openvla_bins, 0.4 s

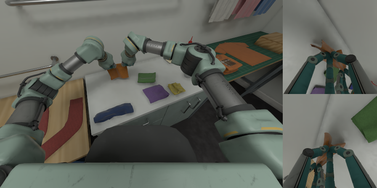R -106 -211 660, -29 10 95, 20 98 -4, 0, tips 0 -12 147, 6 4 146, -4 2 147. L -204 -190 644, 2 3 100, -21 -98 4, 0, tips 0 11 147, 5 -4 147, -5 -4 148. Base. Head 0 52. Camera 953, 0 -62 -79

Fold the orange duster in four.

128 128 128 128 128 128 20 128 128 128 128 128 128 128 128 128 128 128 128 128 128 128 28 128 128 128 128 128 128 128 128 128 128 128 128 128 128
